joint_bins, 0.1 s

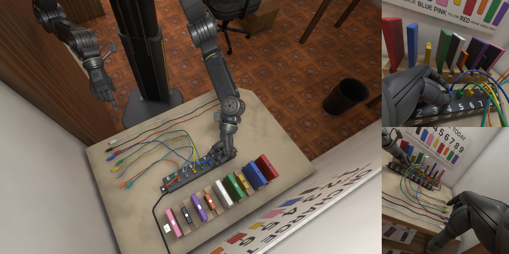R joints 7 10 -51 113 -9 -60 35, 407 81 142, 18 24 -96, 88 39 26, 60, tips 13 -11 103, 13 88 104, 5 36 63, -9 33 56, -18 33 50. L joints 10 26 18 59 74 -37 4, 556 449 67, 52 -62 -59, -73 -68 7, 5, tips 13 -28 105, 13 -52 106, 6 -38 53, -9 -36 47, -18 -35 43. Torso joints 936. Base. Camera 763 405 759, -42 -6 -90, -16 99 1

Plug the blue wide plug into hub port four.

128 128 128 128 128 128 128 191 128 128 128 128 128 128 128 128 128 128 128 128 128 128 128 126 126 128 132 118 133 141 0 128 128 128 128 128 128 128 128 128 128 128 128 128 128 128 128 128 128 128
